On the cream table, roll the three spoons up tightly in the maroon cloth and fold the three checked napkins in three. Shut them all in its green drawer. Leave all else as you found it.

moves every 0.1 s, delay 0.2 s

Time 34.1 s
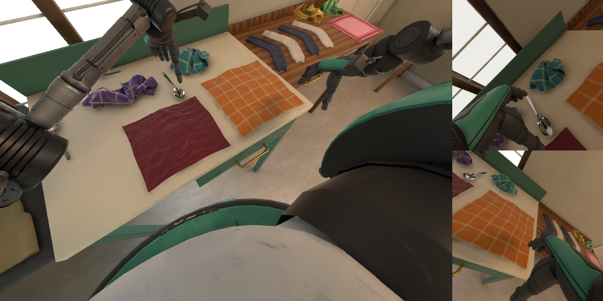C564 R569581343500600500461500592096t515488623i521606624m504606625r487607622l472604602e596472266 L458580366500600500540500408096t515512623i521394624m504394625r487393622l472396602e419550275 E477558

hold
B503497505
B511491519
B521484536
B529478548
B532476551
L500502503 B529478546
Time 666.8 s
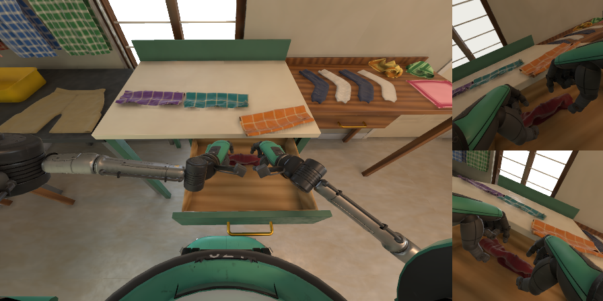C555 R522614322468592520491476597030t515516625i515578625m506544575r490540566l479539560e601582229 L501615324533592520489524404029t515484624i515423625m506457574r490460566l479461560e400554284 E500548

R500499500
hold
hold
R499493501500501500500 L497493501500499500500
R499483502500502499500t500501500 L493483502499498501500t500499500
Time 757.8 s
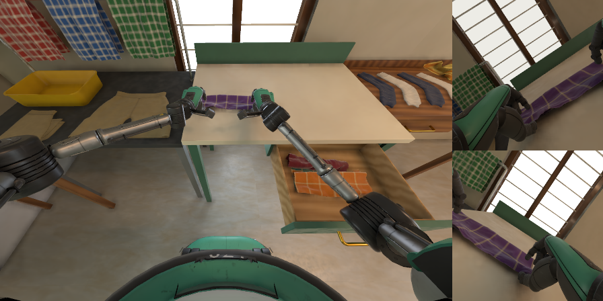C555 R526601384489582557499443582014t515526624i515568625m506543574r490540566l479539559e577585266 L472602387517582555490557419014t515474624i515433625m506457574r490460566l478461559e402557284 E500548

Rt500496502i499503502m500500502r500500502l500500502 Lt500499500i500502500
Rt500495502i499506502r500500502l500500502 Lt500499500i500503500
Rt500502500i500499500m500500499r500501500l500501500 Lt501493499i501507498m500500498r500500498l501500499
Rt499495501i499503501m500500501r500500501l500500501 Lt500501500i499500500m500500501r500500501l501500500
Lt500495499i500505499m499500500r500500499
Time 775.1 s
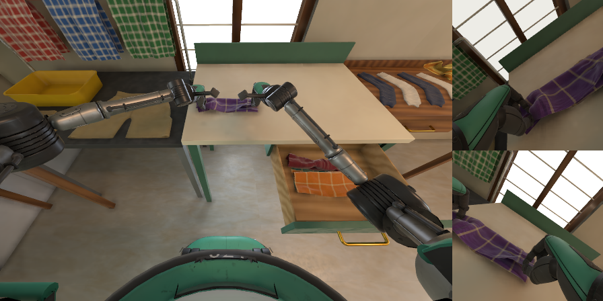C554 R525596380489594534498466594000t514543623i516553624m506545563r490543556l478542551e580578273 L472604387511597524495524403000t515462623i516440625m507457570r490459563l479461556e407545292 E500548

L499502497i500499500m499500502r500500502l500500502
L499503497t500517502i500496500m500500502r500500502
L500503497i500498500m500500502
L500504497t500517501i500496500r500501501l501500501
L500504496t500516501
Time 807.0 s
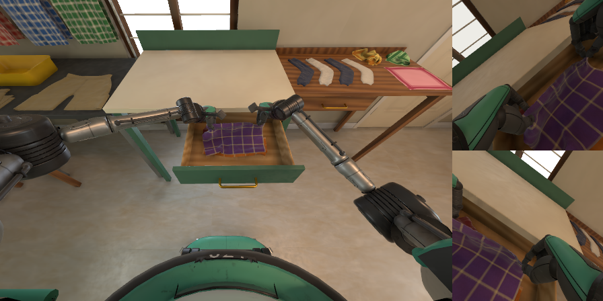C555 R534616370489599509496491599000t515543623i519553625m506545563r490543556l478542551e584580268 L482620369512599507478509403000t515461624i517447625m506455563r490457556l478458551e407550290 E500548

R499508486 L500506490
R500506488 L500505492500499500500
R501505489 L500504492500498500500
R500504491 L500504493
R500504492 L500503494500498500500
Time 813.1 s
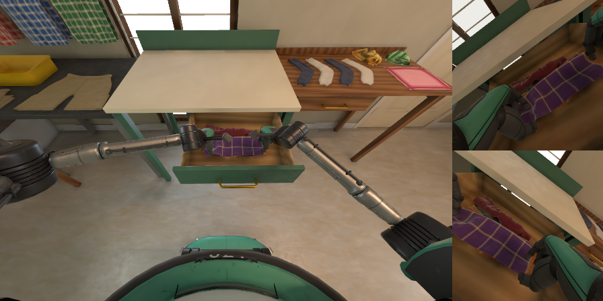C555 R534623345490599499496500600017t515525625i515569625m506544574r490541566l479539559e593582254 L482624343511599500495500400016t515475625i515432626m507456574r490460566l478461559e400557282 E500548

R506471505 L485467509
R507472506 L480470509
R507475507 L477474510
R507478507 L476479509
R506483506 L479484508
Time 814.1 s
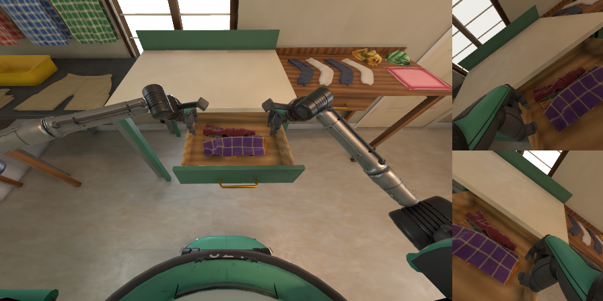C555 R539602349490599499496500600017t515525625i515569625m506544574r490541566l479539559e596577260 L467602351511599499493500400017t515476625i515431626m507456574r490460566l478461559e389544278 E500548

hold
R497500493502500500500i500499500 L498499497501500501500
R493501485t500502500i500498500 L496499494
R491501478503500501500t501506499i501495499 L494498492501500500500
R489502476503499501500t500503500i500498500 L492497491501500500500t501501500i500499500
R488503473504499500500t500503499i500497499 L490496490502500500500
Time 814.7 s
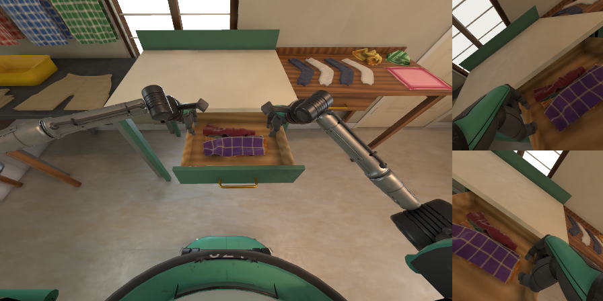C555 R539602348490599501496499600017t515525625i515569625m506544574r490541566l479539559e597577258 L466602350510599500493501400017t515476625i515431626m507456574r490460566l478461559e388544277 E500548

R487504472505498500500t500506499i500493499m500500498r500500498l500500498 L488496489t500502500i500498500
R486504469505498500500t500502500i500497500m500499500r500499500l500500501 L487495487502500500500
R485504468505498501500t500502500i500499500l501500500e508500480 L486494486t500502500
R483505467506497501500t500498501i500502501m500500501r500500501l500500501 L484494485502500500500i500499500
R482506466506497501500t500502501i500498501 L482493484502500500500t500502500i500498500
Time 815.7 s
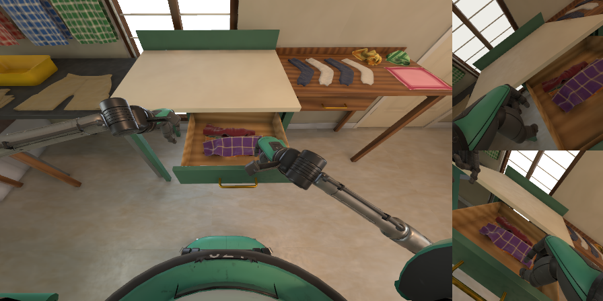C555 R524606318487598517489481598004t515533625i516561626m507544574r490540566l479539560e602580237 L452597338510599507493508401023t515480625i515426626m507456574r490460566l478461559e375539259 E500548

R489522479511500502500t500506500i501494500 L477487481503500500500t500502500i500499500
R493525486511500502500t500505498i500494498 L480488485503500500500t500503500i500497500
R496524493510500502500t500511496i501489496m500500498r500500498l500500498 L485491489502501500500
R499523501509499501500m500500497r500500497l501500497e497501488 L490495494501501500500
R500521505507499501500t500504499i500500501m500500497r500500497e497502494 L493497497501500500500
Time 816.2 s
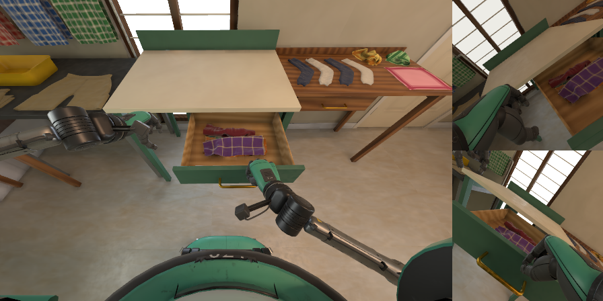C555 R516614306484593533486465593000t515541625i517554626m507544574r490540566l479539560e601581223 L440591328511599513493514401029t515484625i515423626m507456574r490460566l478461559e369532241 E500548

R501513505t500503499
Ri500501500m500500501r500500501l500500501
Rt501507498i501497499
Rm500500501r500501500l500501500
Rt500504499i501500500
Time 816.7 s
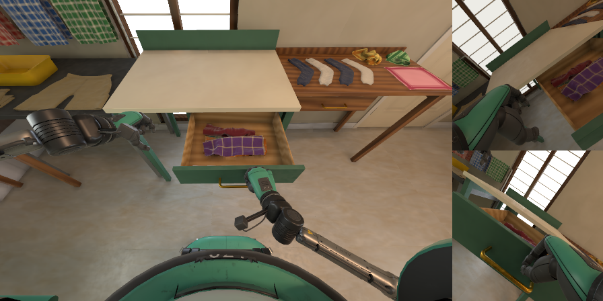C555 R516623307482588543486454588000t514539625i517551625m507543571r490540563l479539557e600582219 L436588326511598515493516402032t515485625i515421626m507456574r490460566l478461559e368529237 E500548

Ri500501500m500500501r500500501l500500501
Rt500503499
hold
Rm500500501r500500501
Rm500500501
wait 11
Rt500503499
hold
hold
hold
hold
hold
hold
hold
hold
hold
hold
R501501505502500500500
R501502509504500500500
R501502512505500501500
R501504513504500501500
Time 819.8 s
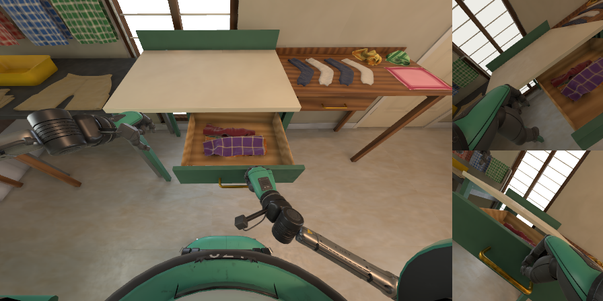C555 R516623308482588545486453587000t514539625i517550625m507543573r490540565l479539559e600582219 L436588326511598515493516402032t515485625i515421626m507456574r490460566l478461559e368529237 E500548

R501505515504500501500i500502500
R502505518504500501500
R502506520505500501500i500504501
R502506521505501501500
R502506522506501501500
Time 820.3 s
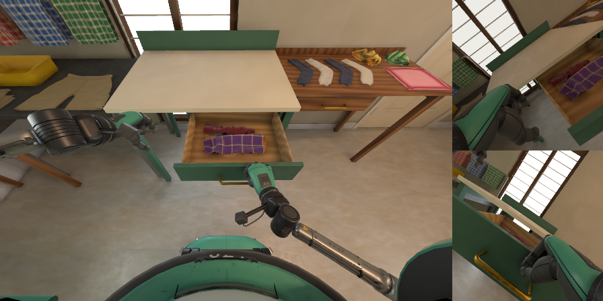C554 R516622314481583553487444582000t514537625i518547624m506543572r490540565l479539559e598584220 L436588326511598515493516402032t515485625i515421626m507456574r490460566l478461559e368530237 E500548

R503505522506500501500t500505498
R503505523506500501500t500505498i499506501
R503505524506500501500i500506501e491507508
R503505525506500502500t501507498i500506501r500500499e490507509
R502505525507500502500i500506501m500500498l500500499e489507509
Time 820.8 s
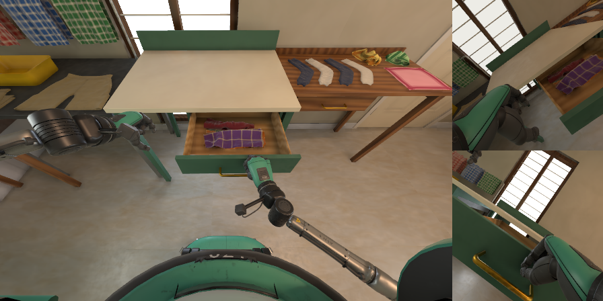C554 R516623323480576562488435575000t514535625i518545624m506543573r490540565l479539559e593587221 L436588326511598515493516402032t515485625i515421626m507456574r490460566l478461559e368529237 E500548

R502504526507501501500r500500498
R502504526507501501500m500500497l500500498
R502503527506500501500i500507502r500500498
R502503527506500501500t500507498i500508502
R502502527506500501500i500508502
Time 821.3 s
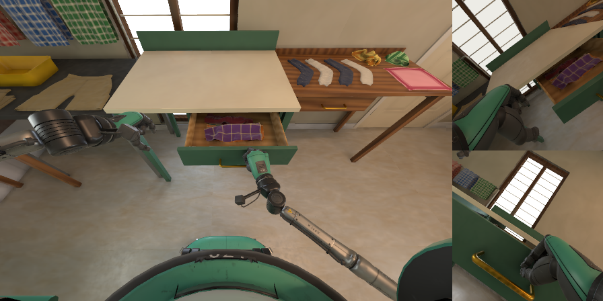C554 R516624334478567571489426567000t514535625i519544623m506544571r490540563l478539557e588591225 L436589326511598515493516402032t515485625i515421626m507456574r490460566l478461559e368530237 E500548

R501502527506501501500t500506498i500508502r500501500
R501502528506501501500i500508502
R501502528505500501500i500508501
R502502527505500500500t500507497m500500499r500500499l501501499
R502502526504500500500
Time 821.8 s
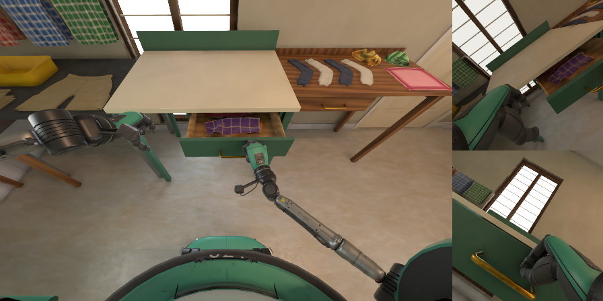C554 R517624346477560577491420559000t513535625i519544623m506544570r490541563l478539557e584593232 L436589326511598515493516402032t515485625i515421626m507456574r490460566l478461559e368530237 E500548

R502502526504501500500m500500498r500500498
R502501527503501501500t501504499l500500499
R502501526503500501500i500507503
R502501525503500500500
R502501524
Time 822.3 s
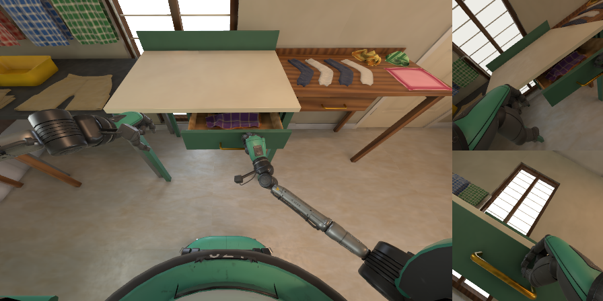C554 R517624357476555580492416554000t513537623i519546622m506544568r490541561l479540555e581594241 L436589326511598515493516402032t515485625i515421626m507456574r490460566l478461559e368530237 E500548

R502500524502501500500
R502500523502501500500
R502500522502501500500
R502500521502500501500
R503500520
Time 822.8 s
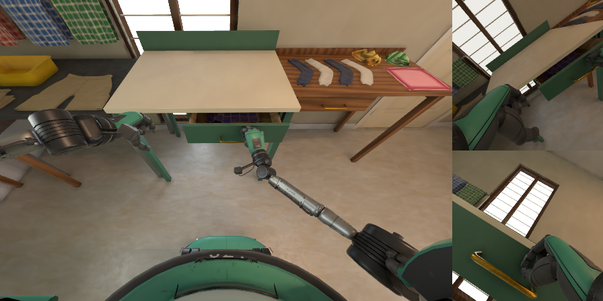C554 R517624366476552582492414551000t513537623i520546622m506544568r490541561l479540555e578593250 L436589326511598515493516402032t515485625i515421626m507456574r490460566l478461559e368530237 E500548

R503500520
R502500519501501500500t501503499
R503500517
R502500515i500508503
R503500511
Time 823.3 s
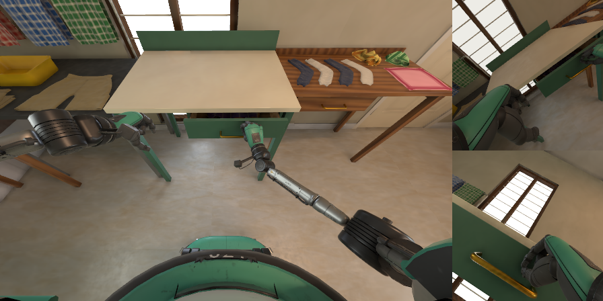C554 R517624374476550583492413550000t513537623i520546622m506544568r490541561l479540555e575591257 L436589326511598515493516402032t515485625i515421626m507456574r490460566l478461559e368530237 E500548

hold
hold
Rt500503499
hold
hold
hold
Rt501503499
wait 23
R503499505
R503500506501501500500
R503500508502501500500
R503500509503500500500
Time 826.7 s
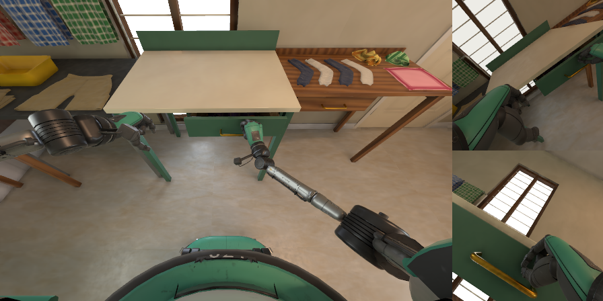C554 R517624376476550583492414550000t513537623i520546622m506544568r490541561l479540555e574590260 L436589326511598515493516402032t515485625i515421626m507456574r490460566l478461559e368530237 E500548

R503500510503500500500
R503500510
R503499510502501500500
R503499509502501500500
R503499509503501500500
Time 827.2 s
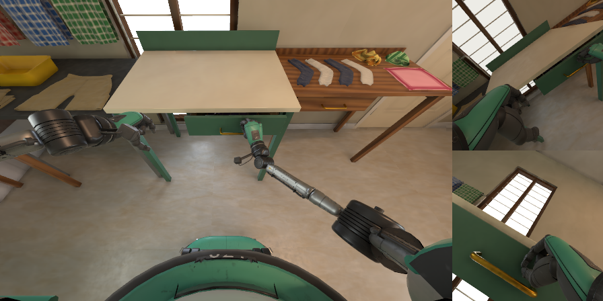C554 R517625378475547585492412547000t513537623i520546622m506544568r490541561l479540555e573589262 L436589326511598515493516402032t515485625i515421626m507456574r490460566l478461559e368530237 E500548

R503499509
R503499510502500500500
R503499510
R503499509502501500500
R502499509502501500500
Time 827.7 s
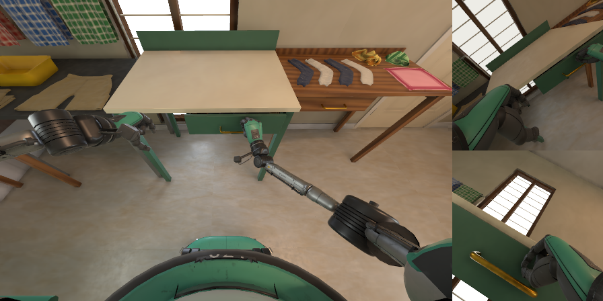C554 R517625381475544586492410544000t513537623i520546621m506544568r490541561l479540555e571588265 L436589326511598515493516402032t515485625i515421626m507456574r490460566l478461559e368530237 E500548

R503499509
R503499510
R503499510501501501500
R503499509502501500500
R503499509
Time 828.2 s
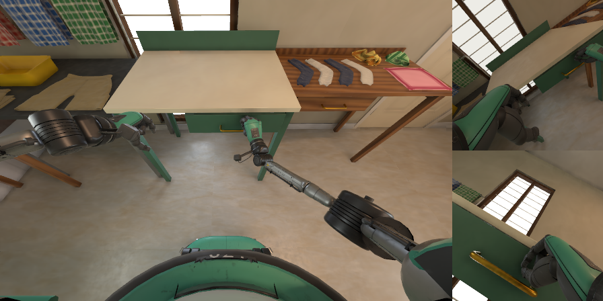C554 R518625383476543587493410542000t513537623i520546621m506544568r490541561l479540555e569587267 L436589326511598515493516402032t515485625i515421626m507456574r490460566l478461559e368530237 E500548

R503499509501500500500
R503499509t501510497i500502501
R503499509t502517495i501495499m500500499r499501499l500500499
R502499510501501500500t503520494i501492498m500500497r500501498l500501498
R502499510t503519494i500491497r500501497
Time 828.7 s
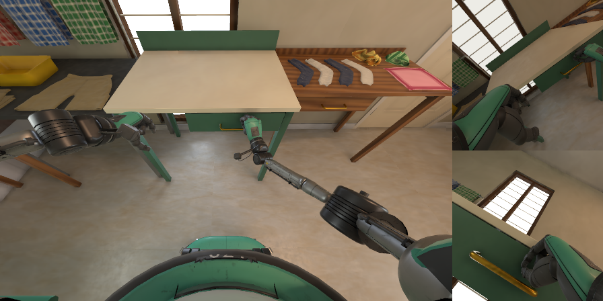C554 R518625385475541588493409541000t513537623i520546621m506544568r490541561l479540555e567586270 L436589326511598515493516402032t515485625i515421626m507456574r490460566l478461559e368530237 E500548

R500498509t503519494m500500497l500501498
R500499501i496493497m500501498r500501498l500501498
Rt503518494m500501498r499501498
Rt503517494i496493497
Ri497491496
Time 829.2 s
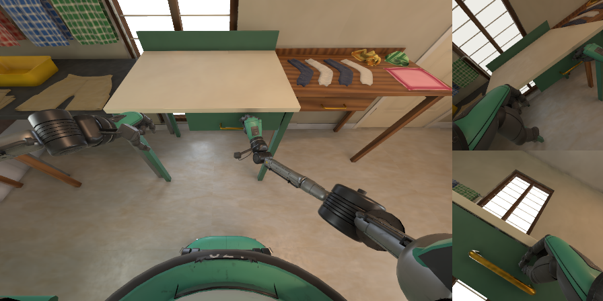C554 R518625386476541588493409541000t512546622i523544623m506544564r490542557l478542552e566586271 L436589326511598515493516402032t515485625i515421626m507456574r490460566l478461559e368530237 E500548

hold
hold
R500495497499500500500t504509497i497494497m500501499r500501499l500500499
R501494489497500500500i498494497
R501494482496499500500t504503499i498498499m500500502r500499501l501499501
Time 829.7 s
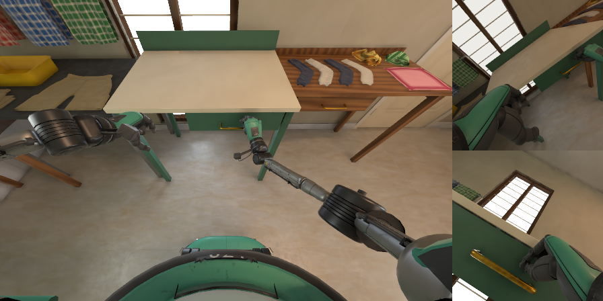C555 R518625386476541588493409541000t511548622i522544623m506545563r489543556l478542551e566586270 L436589326511598515493516402032t515485625i515421626m507456574r490460566l478461559e368530237 E500548

R502494478495499500500t505496501i500505501m500498507r500498506l501498505
R504492476493500499500t504485502i498515503m500500508r500499506l501499506
R506491475491501499500t504490502i499511503m500498508r500498508l501498507
R509490474489501498500t504486502i499514503m500500506
R512489474488501498500t502494501i499506501
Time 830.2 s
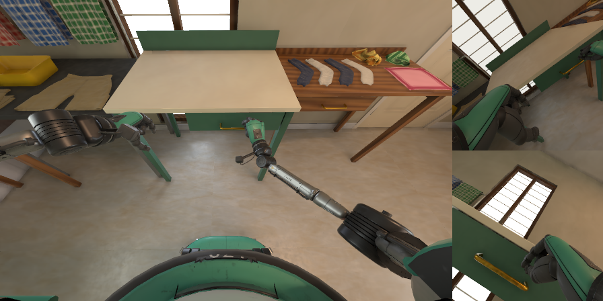C555 R519622376476550583492414550000t510542622i519551624m506544570r490542561l478540556e575589260 L436589326511598515493516402032t515485625i515421626m507456574r490460566l478461559e368530237 E500548

R515486473488501498500t501492500i498508499l500500501e517503467
R516484474488501498500t501498500i499503499r500500501e530490481
R517483475487501498500t501494500i498506499
R518484477486501498500t501497500i499503500
R520484477486502498500t501492500i499508500
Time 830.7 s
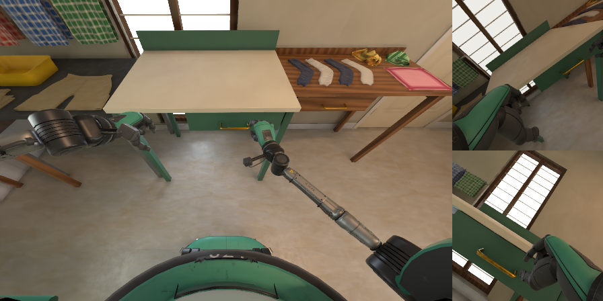C555 R526616362479567572491426567008t514531624i517563625m506544574r490540566l479539560e585591244 L436589326511598515493516402032t515485625i515421626m507456574r490460566l478461559e368530237 E500548

R521483478486502498500t501497501i499503500
R521482478486502499500t501493501i499507500
R521481480486502499500t500497500i499503500
R519482481486503499500t500492500i500508500
R518482483487503499500t500499500i500501500
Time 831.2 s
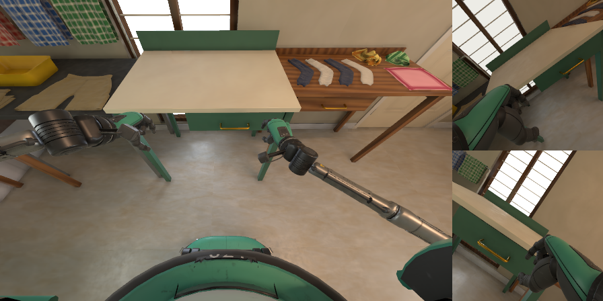C555 R535609350483581556491442581018t515524624i516570625m506544574r490540566l479539560e605575244 L436589326511598515493516402032t515485625i515421626m507456574r490460566l478461559e368530237 E500548

R517483484488502499500t500494500i500505500
R516484485489502499500t500498500i500502500
R515484487489502499500t500494500i500506500
R514485488490502499500t500498500i500502500
R512486490491502500500t500496500i500504500
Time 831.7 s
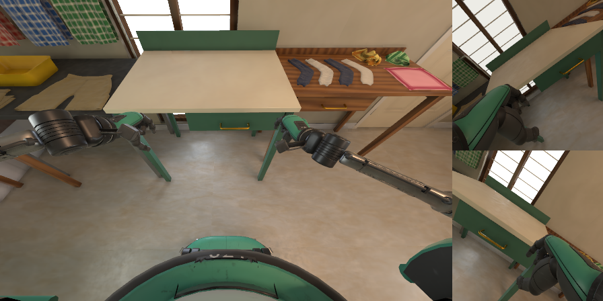C555 R544600340487592536494463593029t515517624i515577625m506544574r490540566l479539560e616559244 L436589326511598515493516402032t515485625i515421626m507456574r490460566l478461559e368530237 E500548

R510489491492502500500
R506493495
hold
hold
hold
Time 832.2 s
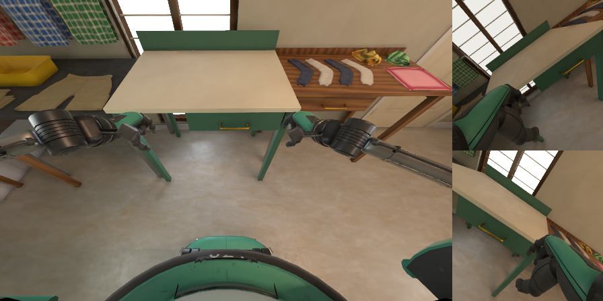C555 R549595335488596525496475597035t515512624i515582625m506544574r490540566l479539560e620550243 L436589326511598515493516402032t515485625i515421626m507456574r490460566l478461559e368530237 E500548

hold
hold
hold
hold
hold
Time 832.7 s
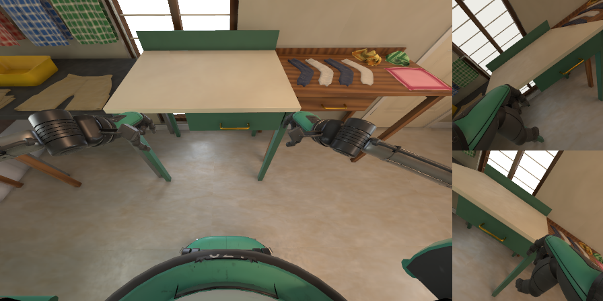C555 R549595335488596525496475597035t515512624i515582625m506544574r490540566l479539560e620550243 L436589326511598515493516402032t515485625i515421626m507456574r490460566l478461559e368530237 E500548

hold
hold
hold
hold
hold
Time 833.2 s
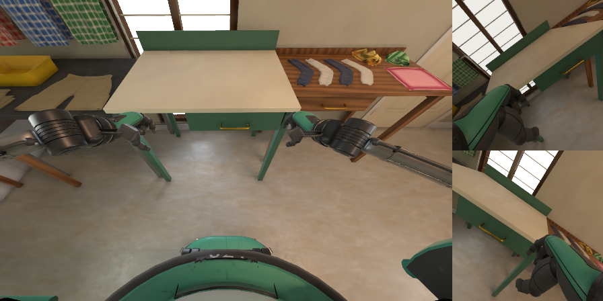C555 R549595335488596525496475597035t515512624i515582625m506544574r490540566l479539560e620550243 L436589326511598515493516402032t515485625i515421626m507456574r490460566l478461559e368530237 E500548

done
